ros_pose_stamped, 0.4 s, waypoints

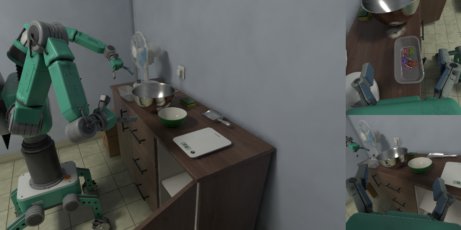R 375 -465 959, 80 59 -7, 52 -76 -40, 116. L 573 157 902, 17 -77 -61, -98 -22 0, 116. Base. Camera 160 -1273 1333, 43 79 -44, 88 -48 0
right_pose: {position: {x: 0.3751, y: -0.4646, z: 0.9594}, orientation: {x: -0.727, y: -0.079, z: -0.591, w: 0.341}}
right_gripper: {position: 0.1160}
left_pose: {position: {x: 0.5730, y: 0.1566, z: 0.9019}, orientation: {x: 0.702, y: -0.561, z: 0.343, w: 0.274}}
left_gripper: {position: 0.1157}
base: {forward: 0.0000, left: 0.0000, turn_left: 0.000}

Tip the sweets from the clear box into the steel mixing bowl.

right_pose: {position: {x: 0.3752, y: -0.4643, z: 0.9595}, orientation: {x: -0.727, y: -0.079, z: -0.591, w: 0.340}}
left_pose: {position: {x: 0.5713, y: 0.1677, z: 0.8336}, orientation: {x: 0.679, y: -0.588, z: 0.332, w: 0.288}}
left_gripper: {position: 0.1160}
